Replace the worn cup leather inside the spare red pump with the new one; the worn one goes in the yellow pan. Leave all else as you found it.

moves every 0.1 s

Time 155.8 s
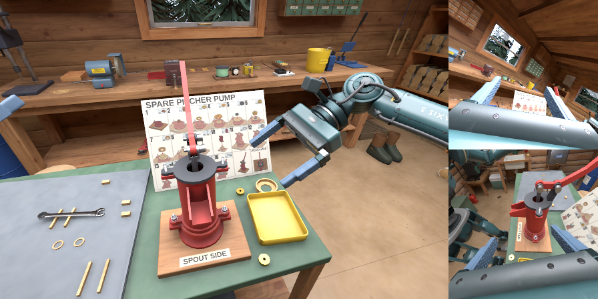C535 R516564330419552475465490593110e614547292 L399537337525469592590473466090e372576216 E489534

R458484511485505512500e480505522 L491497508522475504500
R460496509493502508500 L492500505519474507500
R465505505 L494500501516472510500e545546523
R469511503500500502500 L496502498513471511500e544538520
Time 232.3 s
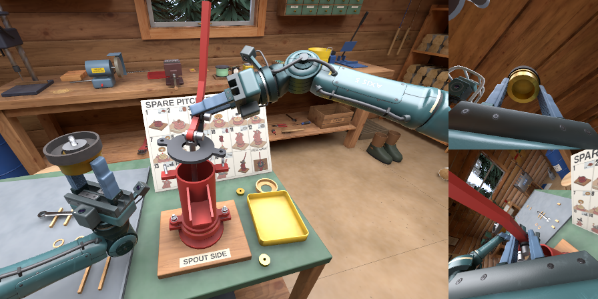C535 R482544343406533490513559580021e596538307 L442549312500400501404500530058e391583260 E489534

R499510500499501501500
R500505499
R500501498
hold
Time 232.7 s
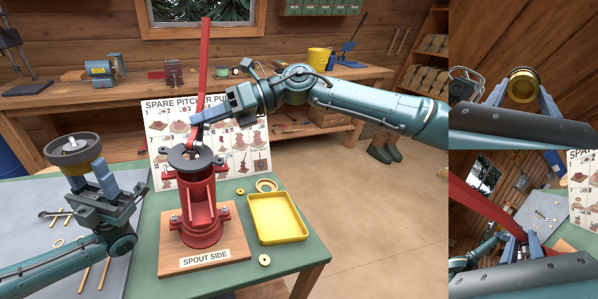C535 R482550343406533492514559579021e596540307 L442549312500400501404500530058e391583260 E489534

hold
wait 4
R502497499
R504498499
R505499499
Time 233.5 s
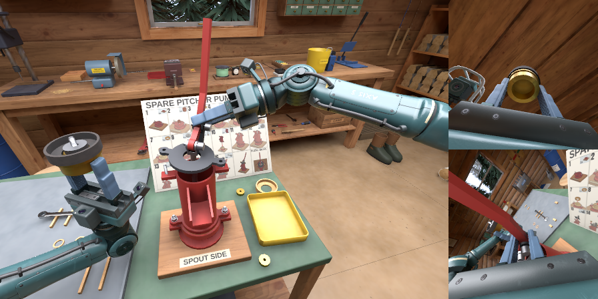C535 R482551343406533492514559579021e597540307 L442549312500400501404500530058e391583260 E489534

R503501499
R501502499
R500503499
R501503499
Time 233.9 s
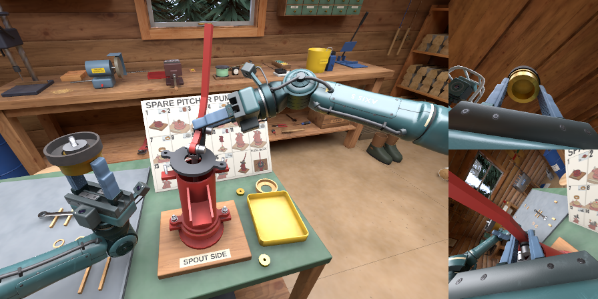C535 R483553343406533492514559579021e597542307 L442549312500400501404500530058e391583260 E489534

R501503499
R501502499
R500502499
R500502499
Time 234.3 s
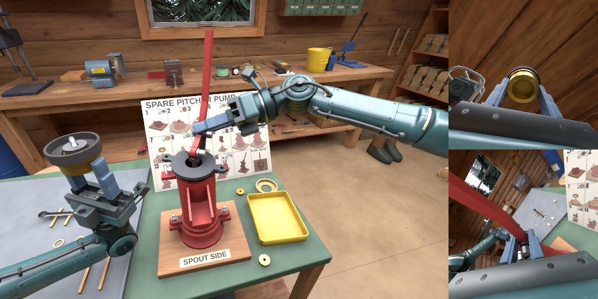C535 R483555343406533492514559579021e597543307 L442549312500400501404500530058e391583260 E489534

R500503499
R501503499
R501502498
R501503498
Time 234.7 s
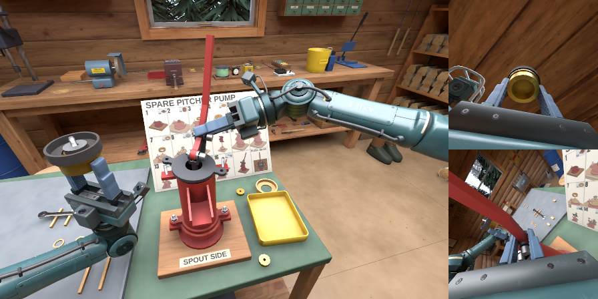C535 R483557344406532492514560579021e598544306 L442549312500400501404500530058e391583260 E489534

R500505498
R499506498
R500497499499500501500
R500497499499500500500
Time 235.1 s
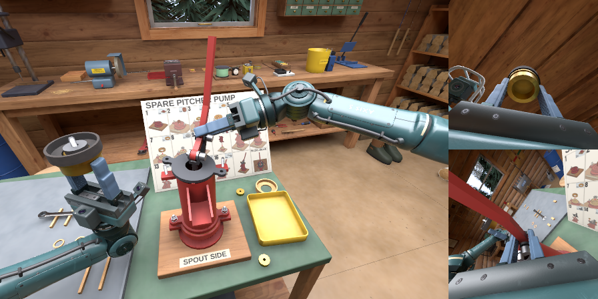C535 R483557344405531492513560579021e598545306 L442549312500400501404500530058e391583260 E489534

hold
hold
hold
hold
R500499498500499499517
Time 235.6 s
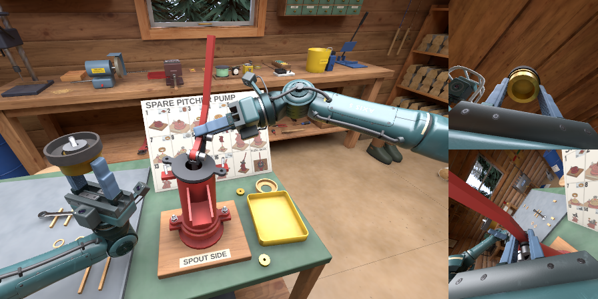C535 R483557344405532492514560579021e598544306 L442549312500400501404500530058e391583260 E489534

R499502498501499498500
R499505499
R499504499
hold
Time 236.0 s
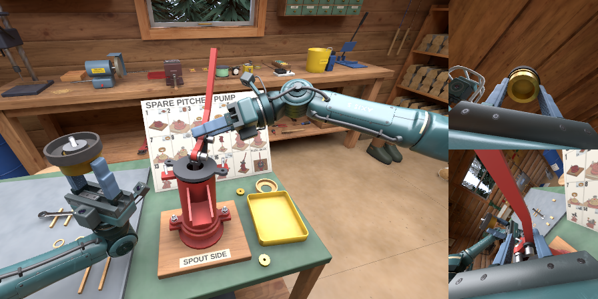C535 R482557343406533492514559580038e597544307 L442549312500400501404500530058e391583260 E489534

R501501498
hold
R500501499
hold
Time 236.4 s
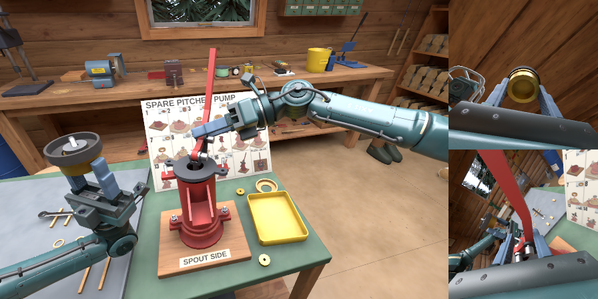C535 R483557343406533492514559580038e597544307 L442549312500400501404500530058e391583260 E489534

hold
hold
R500500499499500500516
hold
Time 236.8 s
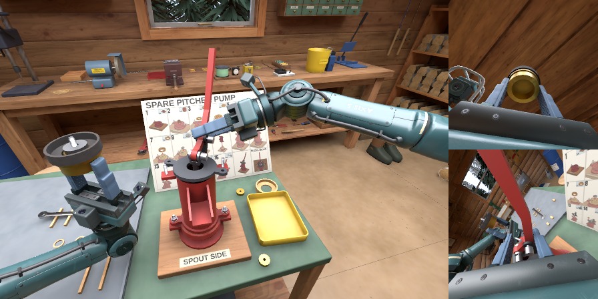C535 R483558343406533492514559580039e597544307 L442549312500400501404500530058e391583260 E489534

hold
hold
R505498501
R513495501
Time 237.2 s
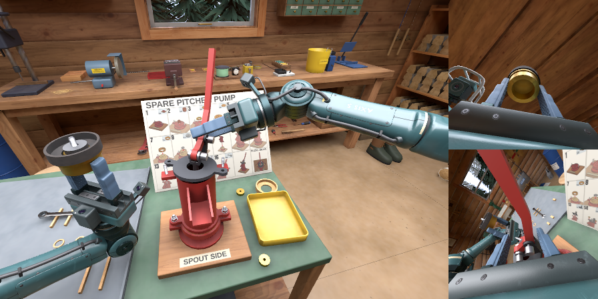C535 R483557343406533492514560579054e598544307 L442549312500400500404500530058e391583260 E489534

R520493501
R524492499
R524492498
R521492497
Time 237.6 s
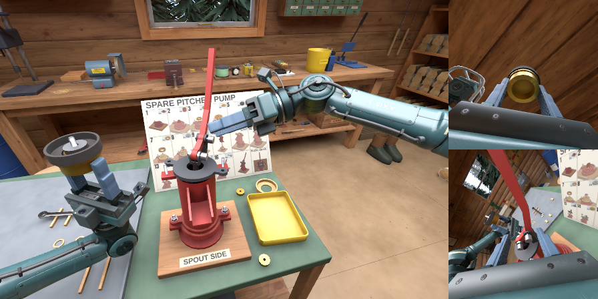C535 R492554343406533492514560579054e604544302 L442549312500400500404500530058e391583260 E489534

R515494497
R507497499
hold
R500500500
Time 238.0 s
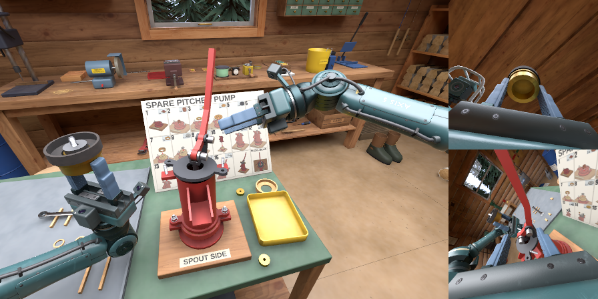C535 R496553343406533492514560579054e606544300 L442549312500400500404500530058e391583260 E489534

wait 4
R500501501
hold
hold
hold
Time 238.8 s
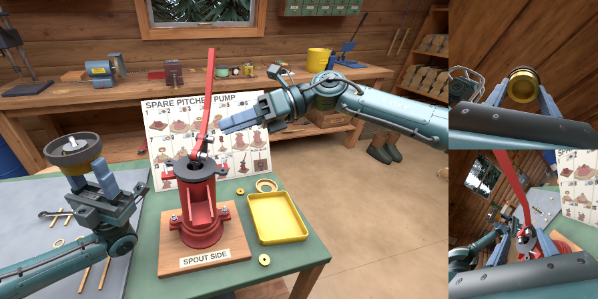C535 R497553343406533492514560579054e606544300 L442549312500400500404500530058e391583260 E489534

R503492487501500500540
R506484474501500500540
R505478464501501497540
R499476462501502494537
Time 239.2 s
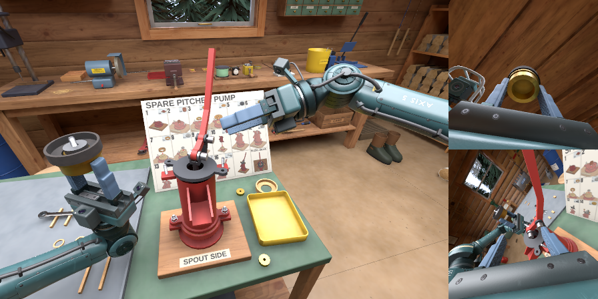C535 R498547334406535493515559580076e610541296 L442549312500400500404500530058e391583260 E489534

R486478467502504487500e497467499
R474481474503506481500e482453510
R465483480504507477500e466445518
R462485484504508476500
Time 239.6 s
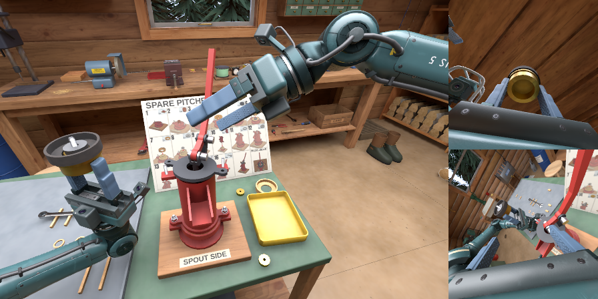C535 R488539322418557501534549580104e604523299 L442549312500400500404500530058e391583260 E489534

R461485487504508476500
R460486488504508476500
R458489490504507478500
R456491491504506481500
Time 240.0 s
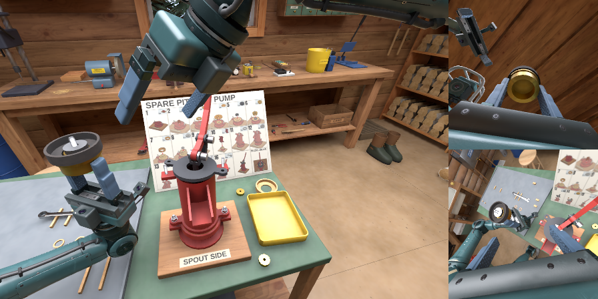C535 R471533317443581513556528578104e577499302 L442549312500400500404500530058e391583260 E489534

R455494493503506483500
R454496495503505485500e427476487
R453497496503504486500
R455499497503504487500
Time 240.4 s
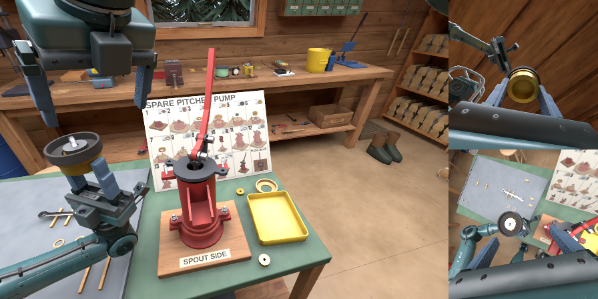C535 R454531314462591519566512574104e546489297 L442549312500400500404500530058e391583260 E489534

R465504497502503491500
R477509498501502494500
R490507500
R497503500
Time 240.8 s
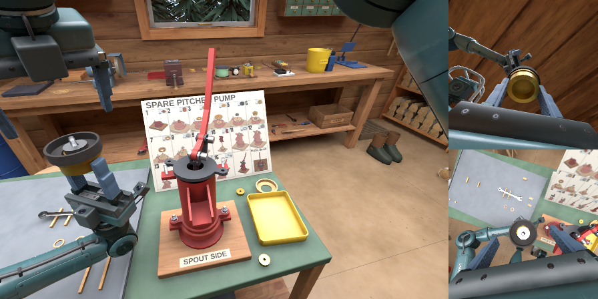C535 R441534313476594523570501572104e529490293 L442549312500400500404500530058e391583260 E489534

hold
hold
hold
R499512498501500500482
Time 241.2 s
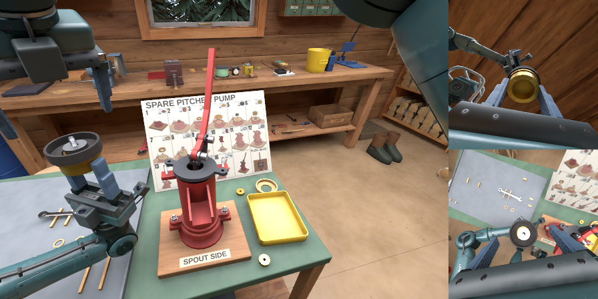C535 R440534313475594523570501572104e529490293 L442549312500400500404500530058e391583260 E489534

R499524497
R499526498
R500520500
R501512500
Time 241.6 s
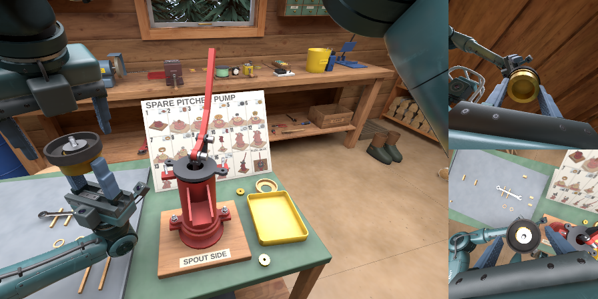C535 R440543313475594524570500572086e529492295 L442549312500400501404500530058e391583260 E489534

hold
hold
hold
hold
R500500500500500500478
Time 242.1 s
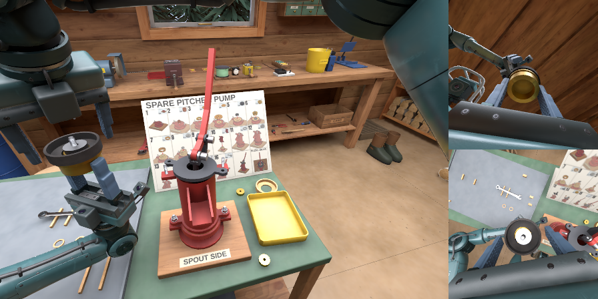C535 R440544313475594524570500572085e529492295 L442549312500400500404500530058e391583260 E489534

hold
R500500499
hold
hold
R500500500500500500493
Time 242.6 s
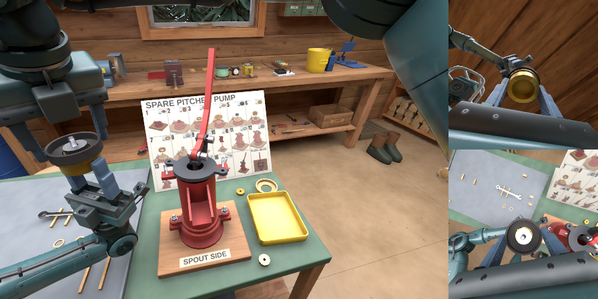C535 R440545312475594524570500572071e529492295 L442549312500400500404500530058e391583260 E489534

R500498500
R500489500499500500500
R501479499
R509474500499499501500
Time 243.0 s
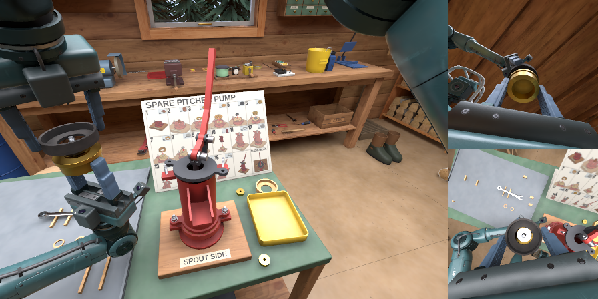C535 R441539312475594523569501572071e529492295 L442549312500400500404500530058e391583260 E489534

R519477501499499501500
R535490504499498500500
R548505505499496500500
R554512505500494500500e556501510
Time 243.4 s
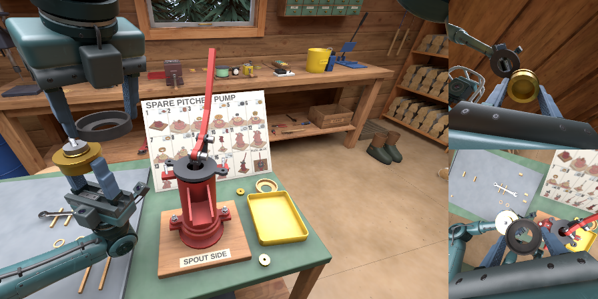C535 R457536314473594520566503575071e544489297 L442549312500400501404500530058e391583260 E489534

R555513505500493499500e556504507
R554512505500493499500e554508505
R554513505500493499500e554513504
R553515506500493499500e552516501
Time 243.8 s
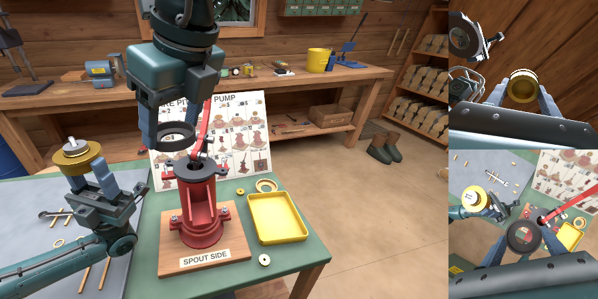C535 R480542317471594518558502582071e568493300 L442549312500400500404500530058e391583260 E489534

R552516507500493499500e550519498
R551520508499493499500e549523496
R549524510499493499500
R546528512500493499500
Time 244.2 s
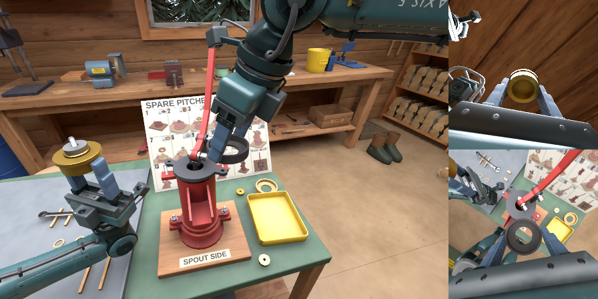C535 R499550320470594515550502587071e589503299 L442549312500400501404500530058e391583260 E489534

R543531513500493499500
R540535515500493499500
R536538517500493500500
R532540518501493500500
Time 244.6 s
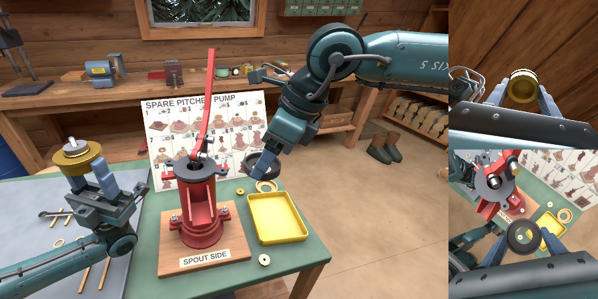C535 R518567328469594512539501592071e604517296 L442549312500400501404500530058e391583260 E489534

R530542518501493500500e519524491
R528543519501493500500
R527544519501493500500
R525546517500493500500
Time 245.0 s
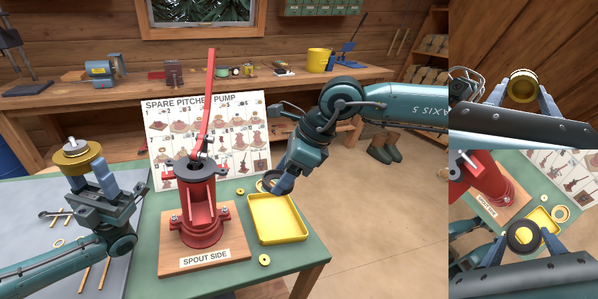C535 R529586336468594510529500596071e611527292 L442549312500400501404500530058e391583260 E489534

R521548513500493500500
R514551509501494500500e501516502
R509552506501495500500e499513504
R504544503500497501500
